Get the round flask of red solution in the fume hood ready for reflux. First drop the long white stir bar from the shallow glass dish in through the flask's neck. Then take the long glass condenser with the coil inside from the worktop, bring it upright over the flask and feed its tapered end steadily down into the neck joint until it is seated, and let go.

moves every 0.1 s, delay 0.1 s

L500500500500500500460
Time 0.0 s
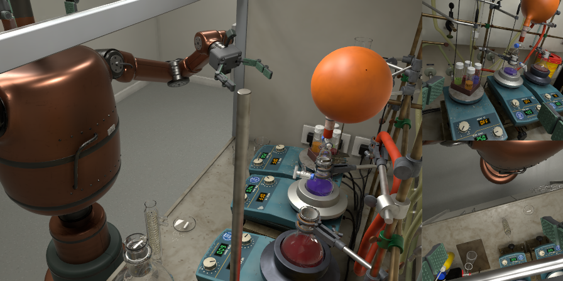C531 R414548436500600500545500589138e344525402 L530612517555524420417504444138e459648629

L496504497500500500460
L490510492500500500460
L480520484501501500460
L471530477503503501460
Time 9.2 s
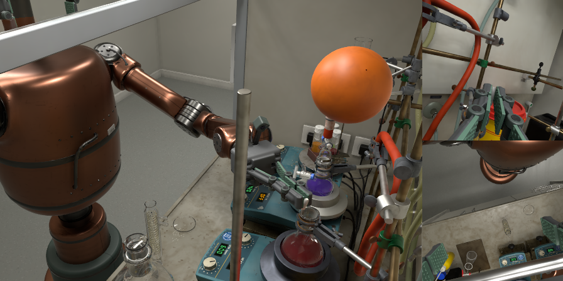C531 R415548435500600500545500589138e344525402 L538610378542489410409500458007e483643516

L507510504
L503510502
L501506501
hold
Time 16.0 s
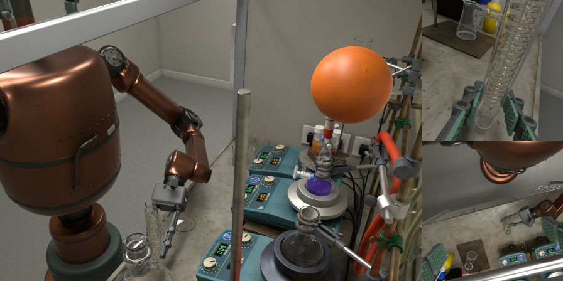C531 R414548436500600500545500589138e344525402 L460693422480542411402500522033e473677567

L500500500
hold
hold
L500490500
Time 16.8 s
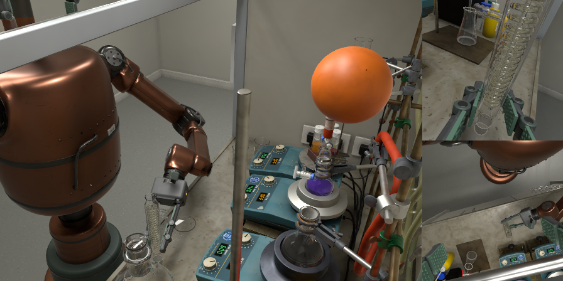C531 R415548436500600500545500589138e345525402 L461685422481542411402500521033e475675566

L514434489500491500500
L518434486500488500500
L521435483500485500500
L524437481499483500500
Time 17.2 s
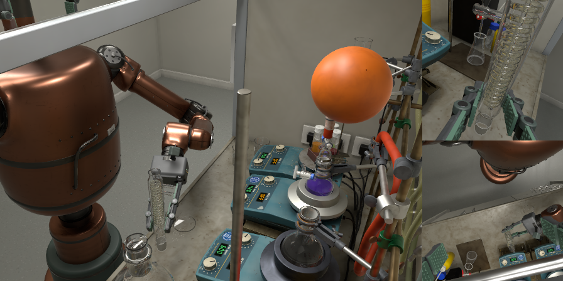C531 R415548436500600500545500589138e344525402 L466663418491543410401500510033e482666560

L527439480499483500500
L529441478499482500500
L532442477500482499500
L533443476500481499500
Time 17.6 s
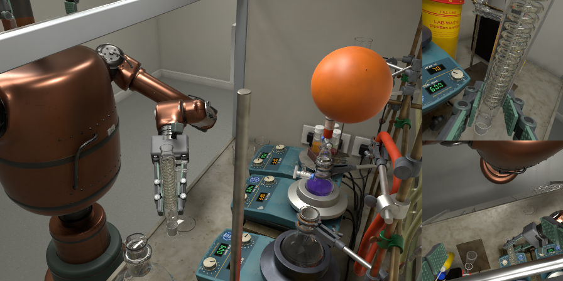C531 R415548436500600500545500589138e345525402 L475643411509542410400499490033e487657547

L535445475500481499500
L537447475500482500500
L539449474499482500500
L541451474499483500500
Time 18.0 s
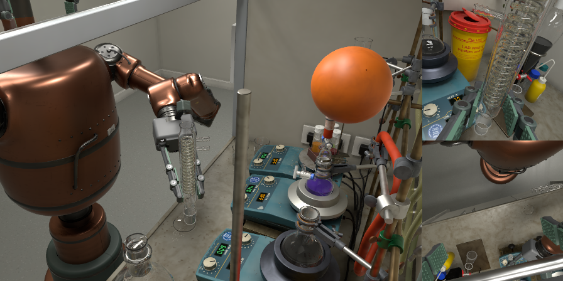C531 R414548435500600500545500589138e345525402 L487624402528543414405500469033e490643532

L543453474500483499500
L544455475500484499500
L543459477500486499500
L536468481499489499500
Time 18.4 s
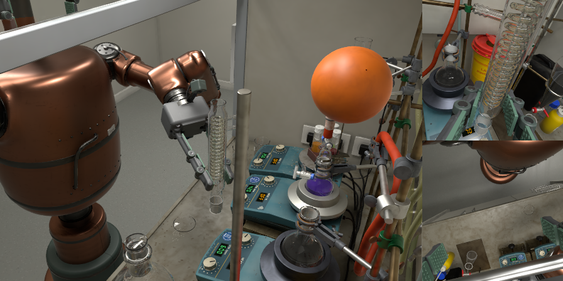C531 R415548435500600500545500589138e345525402 L502608393544543421413500451033e490628519

L528477486499492499500
L516487492
hold
L502498500500499500500
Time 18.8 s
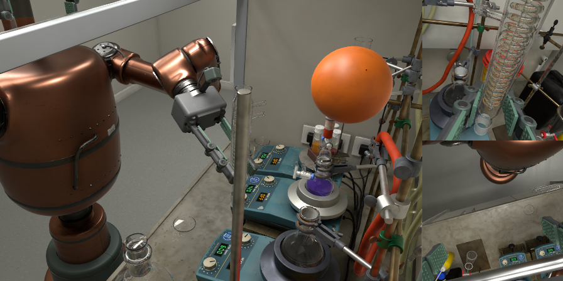C531 R415548435500600500545500589138e344525402 L511601388551542425417500444033e488618513

hold
hold
hold
L505496498500499500500
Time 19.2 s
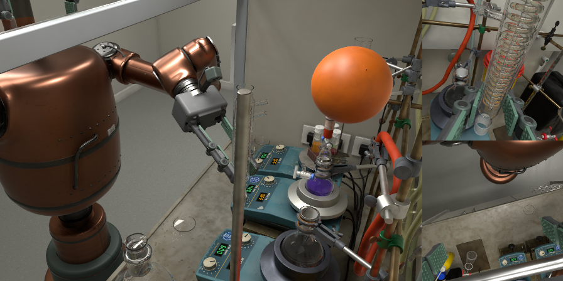C531 R415548435500600500545500589138e344525402 L511601388552542426418500443033e488617512

L512491495500497500500
L522485490500495500500e496477491
L530480486500493500500e494467489
L537477484500493499500e492461487
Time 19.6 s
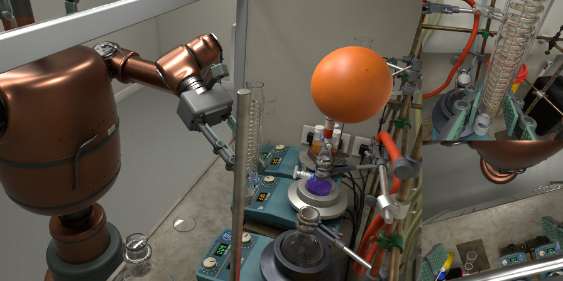C531 R415548436500600500545500589138e344525402 L516598386554543428420500440033e487614510

L541477483500493499500e489457485
L545479483499494499500e487462483
L547482484
L543489486
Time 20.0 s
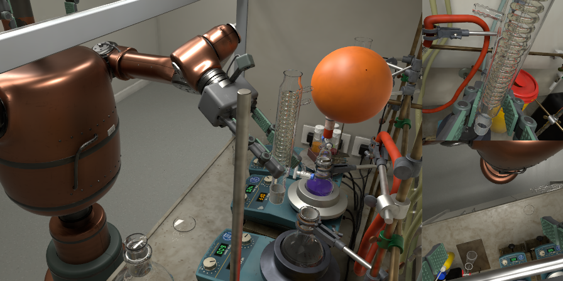C531 R414548435500600500545500589138e345525402 L530591380560543432425500434033e483600505

L536496489
L525505493
L516508496
L508508499
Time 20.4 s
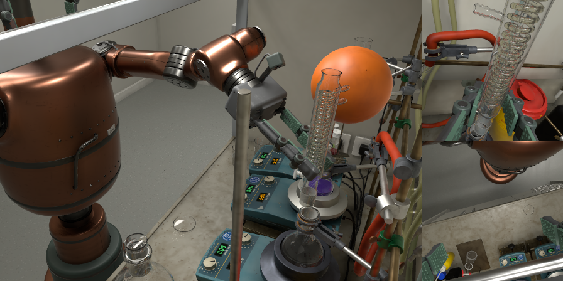C531 R415548435500600500545500589138e345525402 L541590376560542432425500433033e478593499

L503504500
hold
hold
hold
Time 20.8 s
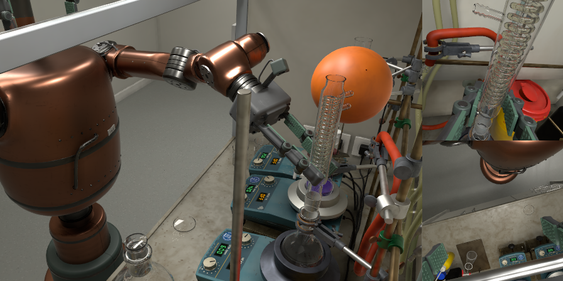C531 R415548435500600500545500589138e345525402 L543592376561542432425500433033e478594499

hold
hold
hold
hold
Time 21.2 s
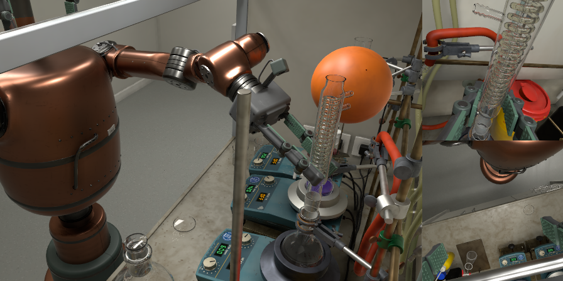C531 R415548435500600500545500589138e344525402 L543592376561542432425500433033e478594499

L499500501
L499502501
L499505501
L499508501
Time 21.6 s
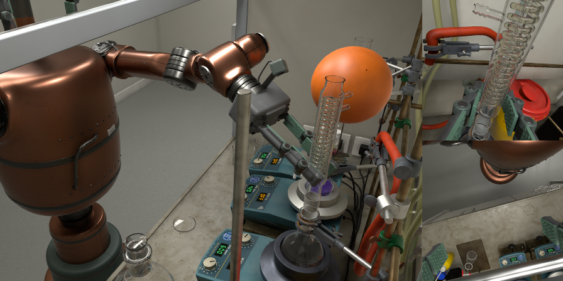C531 R414548435500600500545500589138e344525402 L542592376561542432425500433033e478594499

L499509501
L499509501
L499507501
L499505501
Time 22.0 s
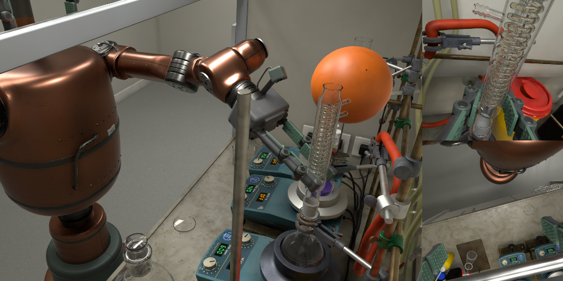C531 R415548435500600500545500589138e344525402 L542596376561542432425500433033e479597500

hold
hold
hold
L500501500
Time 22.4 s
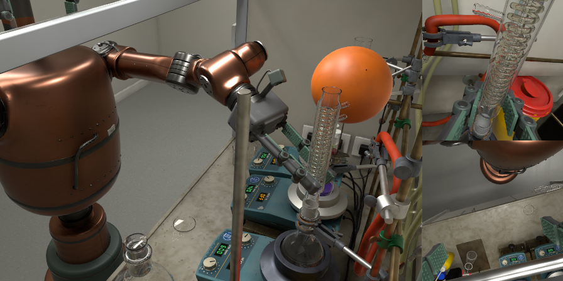C531 R415548435500600500545500589138e344525402 L542597376561542432425500433033e479598500

L500503500
L500506500
L500508501
L499509501
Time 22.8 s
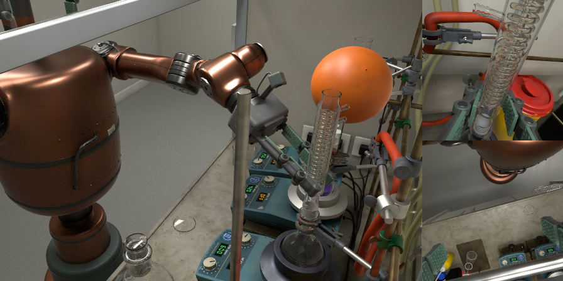C531 R415548435500600500545500589138e344525402 L542598376561542432425500433033e479598500

L499510501
L500511500
L501511500501500501500
L501510499
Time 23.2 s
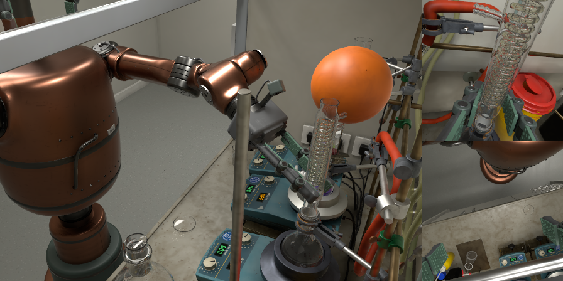C531 R415548435500600500545500589138e344525402 L542602376561542432425500433033e480601501

L501511499
L502513499502499502500
L502513498
L502512498
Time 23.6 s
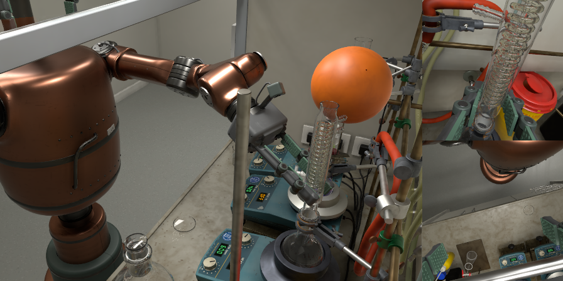C531 R414548436500600500545500589138e344525402 L542603376561542432425500433033e480601501

hold
hold
hold
L502510499
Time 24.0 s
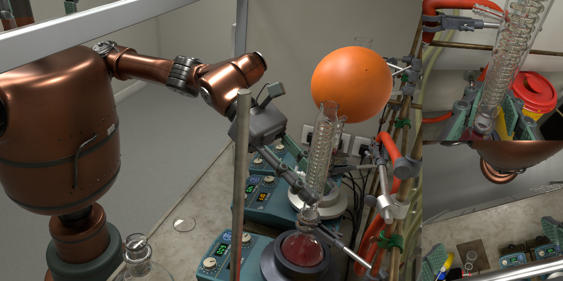C531 R414548436500600500545500589138e345525402 L542603376561542432425500433033e480601500

L501508499501500501500
L501504500
L500501501500500501500
L500500501
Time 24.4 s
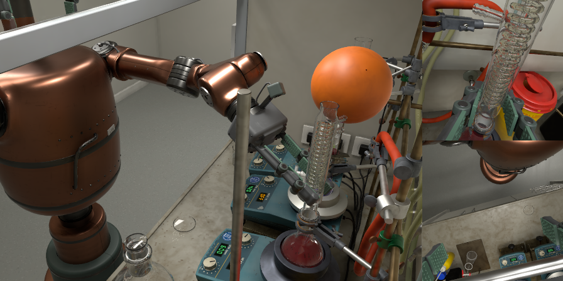C531 R414548436500600500545500589138e345525402 L542603376561542432425500433033e480601501

L499498501
hold
hold
L499499501
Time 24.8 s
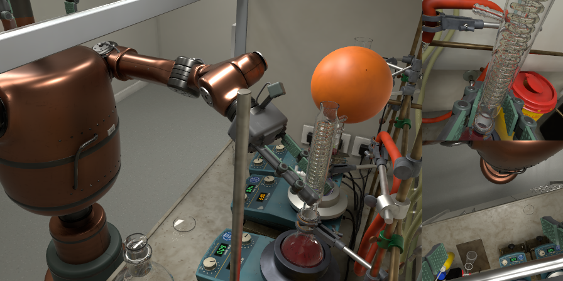C531 R415548435500600500545500589138e345525402 L542603376561542432425500433033e480601501

L499501501
hold
hold
L499501501500500500527
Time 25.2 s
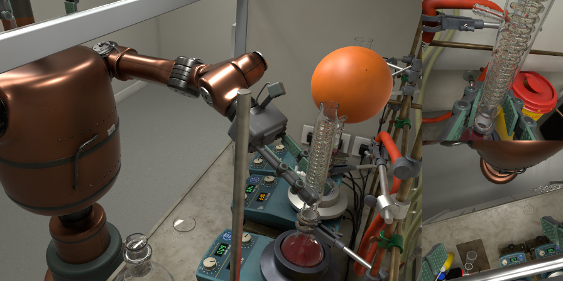C531 R415548435500600500545500589138e345525402 L542603376560542432425500433033e480601501

hold
hold
L500500501
hold
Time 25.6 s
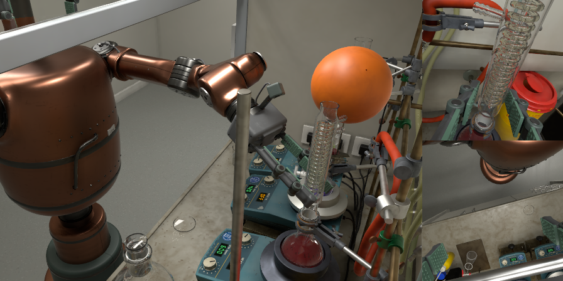C531 R414548436500600500545500589138e345525402 L542603376561542432425500433049e480602501

hold
hold
hold
L495499506
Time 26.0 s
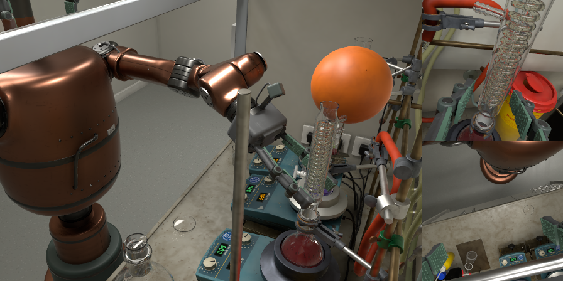C531 R414548435500600500545500589138e345525402 L542603376560542432425500433060e480602501

L489497512
L481495522
L474493529e519515528
L469491535e519516529
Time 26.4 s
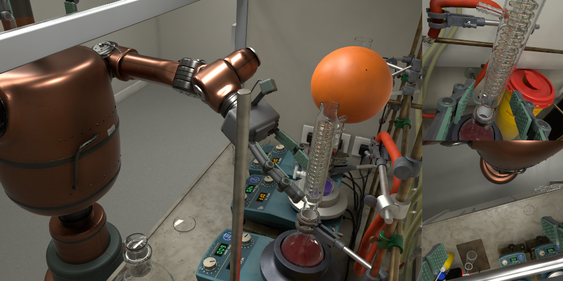C531 R415548435500600500545500589138e344525402 L538602380561542432425500433060e483604505

L466491538e518513530
L467491538
L469492536
L475493529
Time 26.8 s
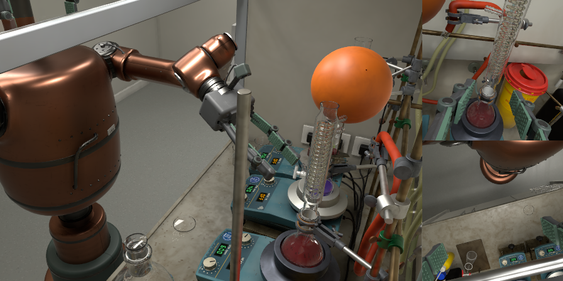C531 R414548435500600500545500589138e344525402 L527599393561541432425500433060e490609516

L481495521
L489497512
hold
hold
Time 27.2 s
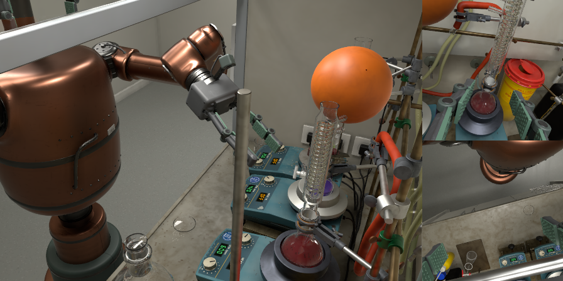C531 R414548436500600500545500589138e344525402 L521598400561542432425500433060e493610521

hold
hold
hold
hold
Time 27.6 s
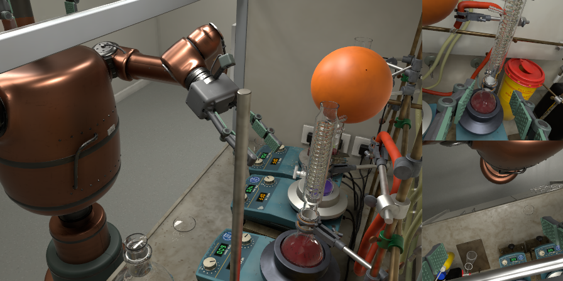C531 R415548436500600500545500589138e344525402 L521598400560542432425500433060e493609522

hold
hold
hold
hold
